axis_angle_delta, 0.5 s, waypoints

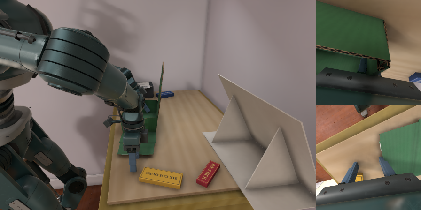R 391 -215 806, -2 -5 -100, 29 96 -5, 61. L 521 166 817, 51 -19 -84, 27 96 -5, 9. Base. Camera 322 -759 1237, 24 89 -39, 96 -26 0

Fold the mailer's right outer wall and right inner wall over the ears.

right position: 0.3 0.9 1.8; rotation: 0.95 -0.31 -0.01 3.7; gripper: 6.2
left position: -0.1 0.0 -1.1; rotation: -0.46 -0.88 0.13 1.9; gripper: 0.8
base: 0.0 0.0 0.0
